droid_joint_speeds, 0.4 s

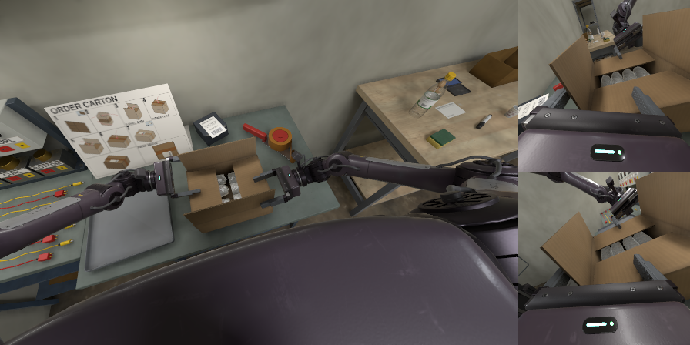R joints 21 64 -62 101 -27 45 44, 359 -101 143, 2 98 -18, 94 -8 -33, 110. L joints 64 49 -111 76 10 58 37, 488 100 144, -2 -98 -18, -94 8 -34, 110. Torso joints 872. Base. Head -17 60. Camera 116 -20 716, 47 -15 -87, -30 -95 0

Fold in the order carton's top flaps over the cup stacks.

[0.01, -0.06, 0.11, -0.04, -0.12, -0.01, 0.50, 0.26, 0.08, 0.06, -0.14, 0.13, 0.13, -0.06, -0.44, 0.27, 0.000, 0.000, 0.000, 0.000, 0.00, 0.00]
